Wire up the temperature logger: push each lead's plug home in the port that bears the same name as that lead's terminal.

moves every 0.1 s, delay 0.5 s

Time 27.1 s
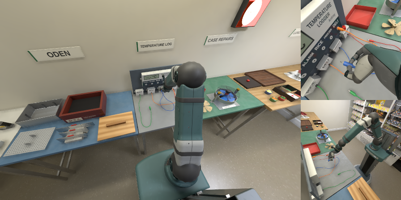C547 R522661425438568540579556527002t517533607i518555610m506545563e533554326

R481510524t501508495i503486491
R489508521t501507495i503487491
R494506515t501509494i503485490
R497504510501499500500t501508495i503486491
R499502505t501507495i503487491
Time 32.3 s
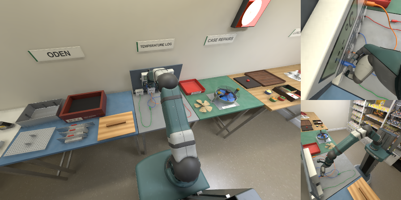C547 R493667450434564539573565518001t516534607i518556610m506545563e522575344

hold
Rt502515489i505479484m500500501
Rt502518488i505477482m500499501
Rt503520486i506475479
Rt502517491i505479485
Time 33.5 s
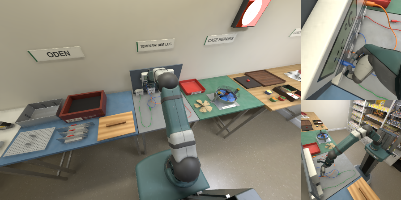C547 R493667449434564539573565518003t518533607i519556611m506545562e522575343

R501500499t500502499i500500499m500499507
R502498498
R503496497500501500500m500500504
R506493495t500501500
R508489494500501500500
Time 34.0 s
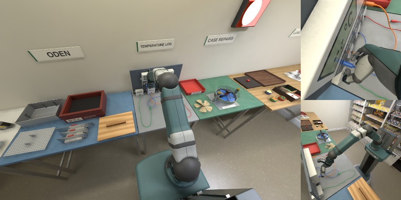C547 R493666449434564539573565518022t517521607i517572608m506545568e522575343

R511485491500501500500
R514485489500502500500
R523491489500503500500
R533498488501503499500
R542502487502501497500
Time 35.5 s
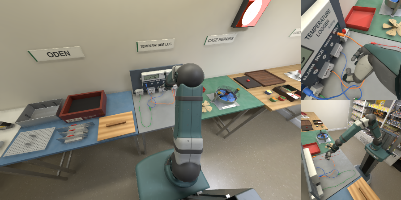C547 R536661432442568545582548532017t517524607i517570608m506544574e539556329

R550504485504496486500
R549508485503498488500
R547515486501499489500
R543524490501501492500
R536532494501502495500
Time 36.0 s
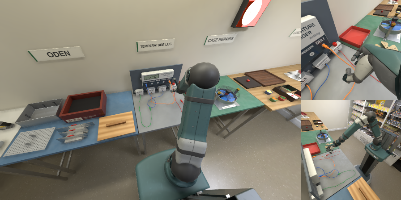C547 R563663424455577546585521548017t517524607i517570608m506544574e549554325

R526537498500502497500
R517538501500502499500
R508534502
R503528503
R501521503
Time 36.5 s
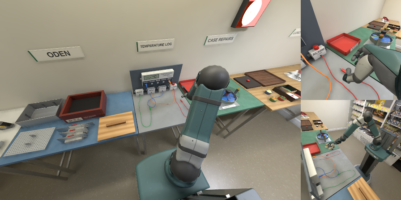C547 R587673418469582548587504549017t517524607i517570608m506544574e559560328

R500515502
R500508501
R500503501
hold
hold
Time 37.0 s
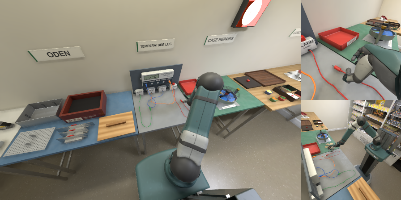C547 R591690419471582548588504547017t517524607i517570608m506544574e564572337

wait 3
R495502507500498500500
R490505515500497500500
R489509518500497500500
R490512517500497500500
R492515513
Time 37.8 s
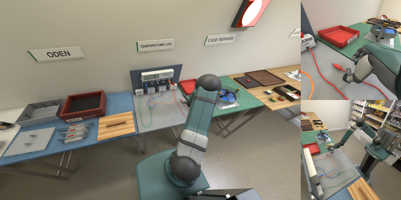C547 R591692420471582549588504547017t517524607i517570608m506544574e565573338

R494517509500498500500
R497515506
R499512503
hold
R500502499
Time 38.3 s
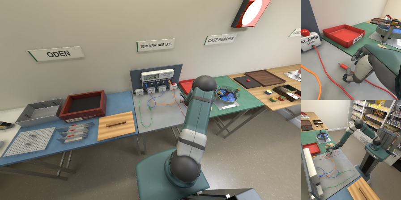C547 R586697427468583547586504551017t517524607i517570608m506544574e563580343

hold
hold
R500500500t500504500i500495501
hold
Rt501504500i501495500
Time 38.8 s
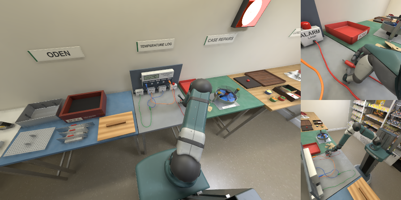C547 R585703430468583546585503553017t517524607i517570607m506544574e563585346

Ri501494500
Rt501502500i501495500
Rt500502500i500495500
Rt500503500i501495500
Rt500503500i501495500
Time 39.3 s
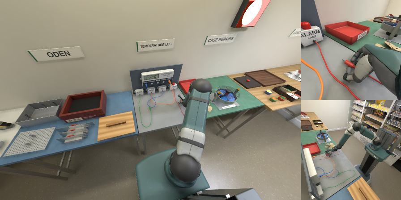C547 R585703429468583546585503553012t517528607i517565608m506544574e563584346

Rt500504500i501495500
Rt500501499i500498499
Rt500504497i500496497m500500497
Rt501507495i501493494
Rt501508496i501493495m500500497
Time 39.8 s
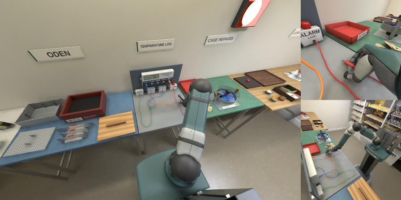C547 R585703429468583546585503553005t518531607i519558608m506544574e563584346

Rt501508497i502491496m500500497
Rm500500497
Rm500500497
Ri501491495m500500497
R500499500t501509495i501489493m500500497
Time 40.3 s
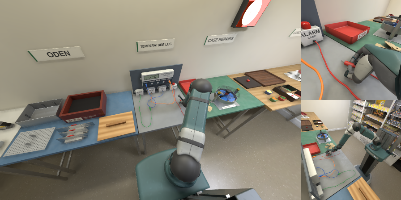C547 R585703429468583546585504552002t518534605i518557608m507544572e563584346

R500491500t502515492i503484489m500500497
R499480500t502517490i504482487m500500497
R496468499t503518490i505481487
R493459498500499500500m500501498
R490452498500500502500i504481487
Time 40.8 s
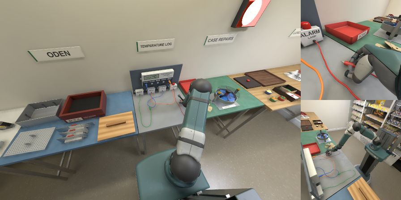C547 R585703429468583546585503552001t518534606i518557608m507544567e563584345

R486449497499501504500
R479451497497503508500
R472455498496506512500
R466464498494507514500
R460475499493508515500
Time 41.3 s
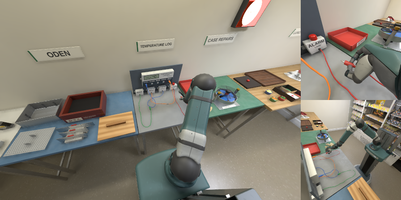C547 R582685429467582547585504553001t517534606i518556608m507545563e559571338

R456485501493508515500
R454491501492509515500
R453495501491509514500
R451498501491509513500
R448500502490509512500
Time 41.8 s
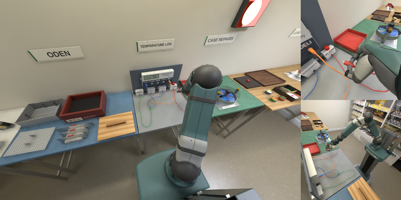C547 R566663427454577545587527542001t518534606i519556608m507545563e550556327

R446501503490507510500
R445502507492504507500
R447504511494501505500
R453506518497497502500
R461509524499495501500
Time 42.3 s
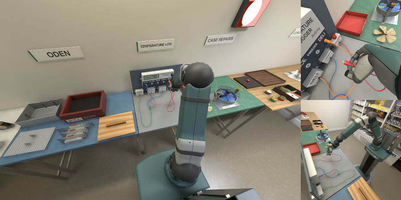C547 R540660427443571542582554520001t518534606i519556608m507545563e541555327

R473511526500496500500
R483510525
R490508520500499500500
R494506514
R498503508
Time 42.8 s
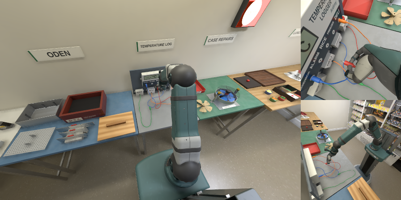C547 R515663435438570535577562514001t518534606i519556608m507545563e531562335

R500501504501500500500
hold
hold
hold
hold
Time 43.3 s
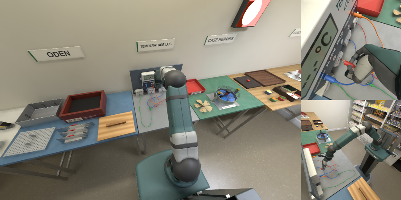C547 R509667445437570533577562516001t518534606i519556608m507545563e528571342

hold
R499499505499499499500
R498499510499498499500
R498500510
R498500507
R499499506500500500500
R499500506
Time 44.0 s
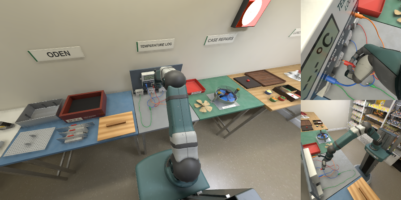C547 R509667446437570533577562516001t518534606i519556608m507545563e528572343

R499501506
R498499505
R499499504
Rt504518491i504481486
hold
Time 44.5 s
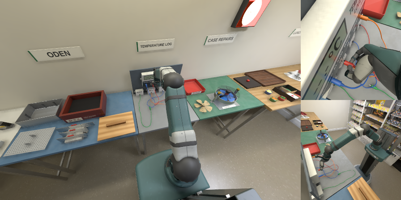C547 R508667450437571531577561517001t517534606i519556608m507545563e528576345

hold
hold
hold
hold
R499500501t504521488i505479483
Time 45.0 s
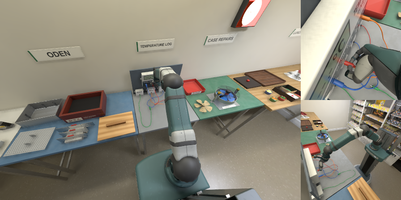C547 R508667451437571531577561517001t517534606i519556608m507545563e528578346

R498500502t505524485i506476480
R498500503
R498500505
R497499506i506476479
R497499506
R497499508
R496499509
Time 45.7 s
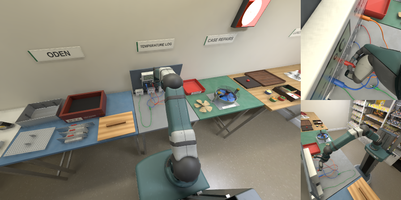C547 R507667452437571531577561517001t517534606i518556608m507545563e527578347

R496499509
R496499509
R496499509t505525484i506476481
hold
hold
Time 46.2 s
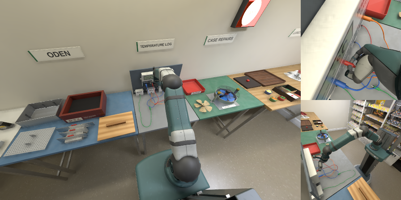C547 R507667453437571531577562517001t517534606i518556608m507545563e527580348

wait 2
R498499504
R499499501
R499500499
R500500498
R500499498
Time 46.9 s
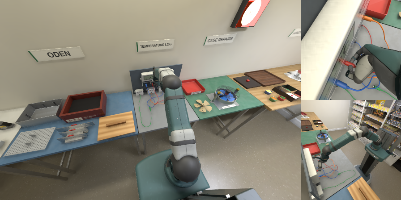C547 R507667454437571532577562516001t515535606i518557609m507545563e527581349

hold
hold
R499499499500500500500
hold
hold
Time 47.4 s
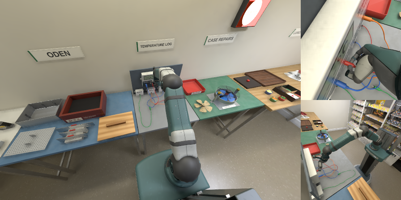C547 R507667453437571532577562517001t517535606i518557609m507545563e528579347

Rt502514492i503486491
Rt499500500i500499500
Rt500498500i500502500
Rt500495500i499504500
Rt500490500i499511499m500499503
Rt499486499i498518497m500499506
Rt500490500i499514498
Rt500495500i499506499m500500506
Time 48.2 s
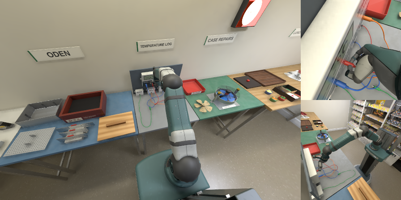C547 R507667453437571532577562517002t516534607i518558609m507545563e527579347

Ri500499500m500500505
Rm500500505
R501499499
R503497498
R505493497500501500500
